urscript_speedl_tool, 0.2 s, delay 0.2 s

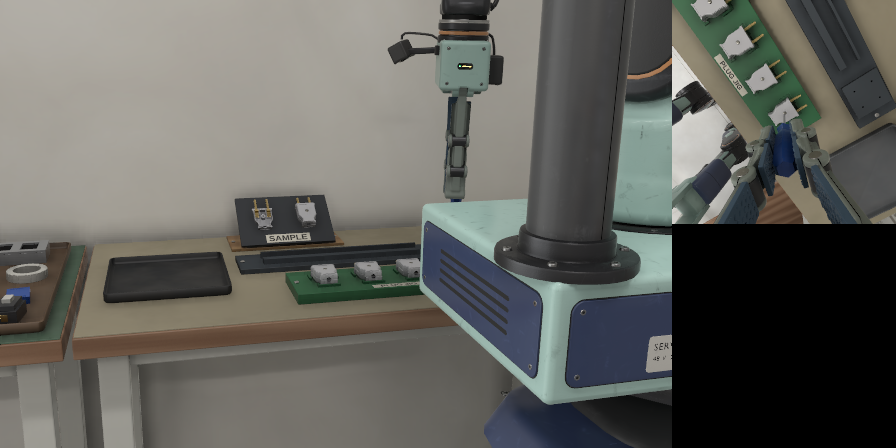R 159 188 975, -1 100 2, 7 -2 100, 16. Base. Camera 1179, 0 25 97, 100 -1 0

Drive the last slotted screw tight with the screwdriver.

speedl(in_tool([-0.003, -0.005, 0.004, 0.03, 0.02, -1.44]), a=5)
rq_move(255)
set_base([0.000, 0.000, 0.00])
